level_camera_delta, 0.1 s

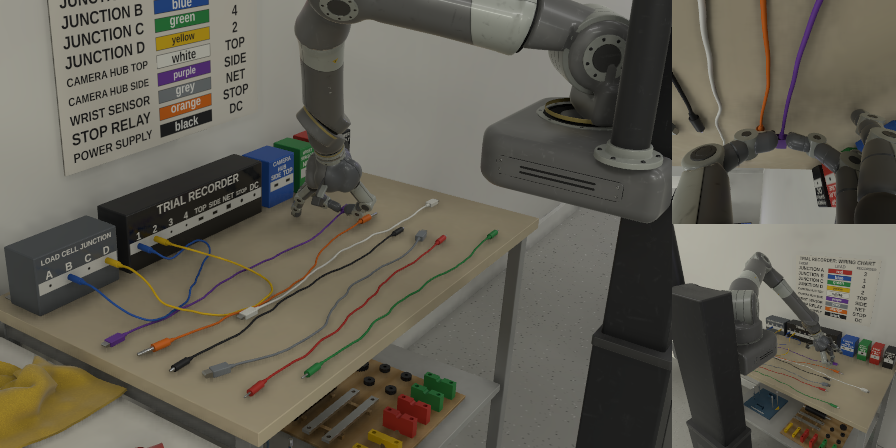R 33 726 1756, 16 86 48, -91 -6 40, 9, tips 0 -20 159, 30 95 176, 0 12 161, -30 105 172. Base. Camera 761, 1 40 92, 100 -3 0

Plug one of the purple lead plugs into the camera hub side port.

R500497500500499500491t500506497i500499500m500491495r500502499 B500500500
